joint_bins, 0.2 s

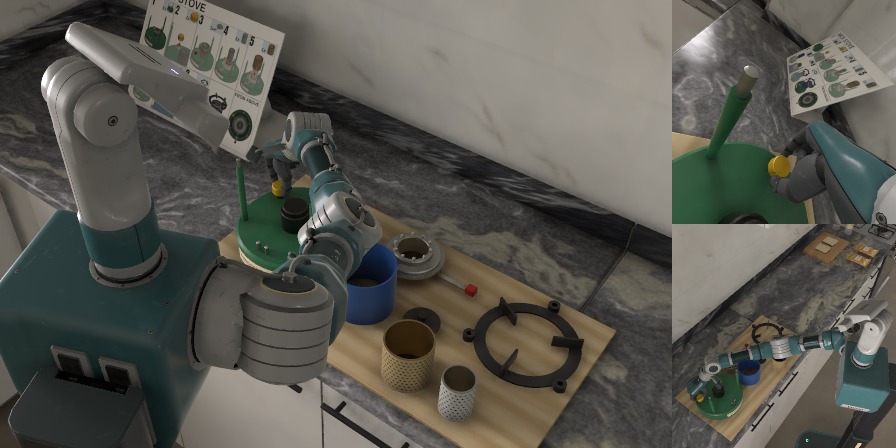R joints 63 -1 -55 34 60 -50 -22, 722 77 98, 0 0 -100, 71 71 0, 15, tips 15 25 124, 15 66 125, 7 45 63, -10 43 56, -22 42 51. Torso joints 890. Base. Camera -463 -373 1150, 71 20 -68, 26 -96 0

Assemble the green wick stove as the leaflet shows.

128 128 128 129 128 128 129 1 128 128 128 128 128 128 128 128 128 128 128 128 128 128 128 128 128 128 128
